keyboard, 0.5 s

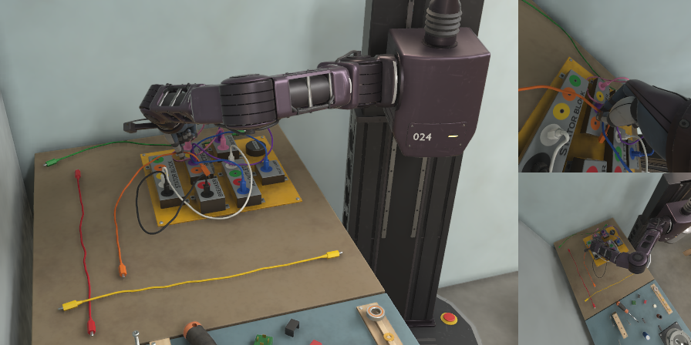R -182 754 1239, 17 99 1, 3 -1 100, 0, tips 13 37 104, 14 44 106, 5 37 53, -8 34 48, -18 34 44. Base. Camera 829, -1 55 84, 100 1 0

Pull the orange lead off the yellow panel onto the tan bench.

> a33 r53 w4 q19 ring 0 1 -1
